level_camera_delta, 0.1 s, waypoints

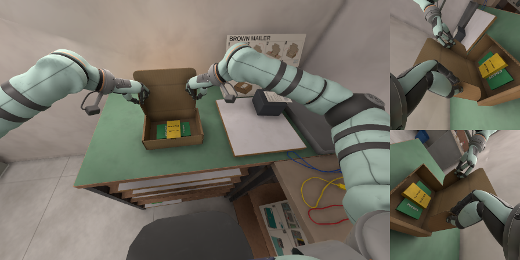R 5 321 391, -11 95 30, -98 -15 15, 0, tips 12 28 104, 18 37 104, 4 42 102. L -183 321 362, 2 95 31, -90 16 -42, 1, tips 12 -29 104, 17 -38 104, 4 -49 102. Base. Head -8 44. Camera 503, 2 80 59, 100 -2 0

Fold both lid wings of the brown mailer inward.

R503533469530499504500t504525489i497483490m500500500 L506533470529501505499t504475489i498517490m500500500 B500500500 E500500
